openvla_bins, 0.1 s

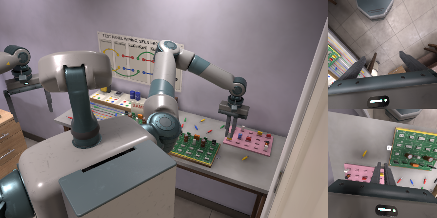R 318 124 1228, -1 85 52, -90 -24 37, 13. L -558 20 1084, -2 86 51, -80 30 -53, 128. Base. Camera 837, 2 -86 -51

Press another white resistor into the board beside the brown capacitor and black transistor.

114 129 127 128 127 127 1 128 128 128 128 128 128 255 128 128 128
